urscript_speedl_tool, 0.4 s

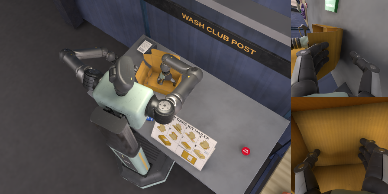R -39 1845 1025, -1 100 0, -91 -1 40, 106, tips 0 -62 145, 23 60 147, 0 61 147, -23 60 147. L -282 1780 1084, 73 60 -34, -56 80 22, 55, tips 0 37 145, 23 -36 146, 0 -36 146, -23 -36 147. Base. Camera 1864, -10 89 44, 99 11 0

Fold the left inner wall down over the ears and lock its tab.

speedl(in_tool([0.000, 0.000, 0.000, 0.00, 0.00, 0.00]), a=5) # right
rq_move(69) # right
set_thumb([0.000, 0.002, 0.000]) # right
set_index([0.000, 0.000, 0.000]) # right
set_middle([0.000, -0.004, 0.000]) # right
set_ring([0.000, -0.003, -0.002]) # right
speedl(in_tool([-0.055, -0.131, 0.115, 0.02, -0.30, 0.15]), a=5) # left
rq_move(142) # left
set_thumb([0.000, 0.000, 0.000]) # left
set_index([0.000, 0.000, 0.000]) # left
set_middle([0.000, 0.000, 0.000]) # left
set_ring([0.000, 0.000, 0.000]) # left
set_base([0.000, 0.000, 0.000])
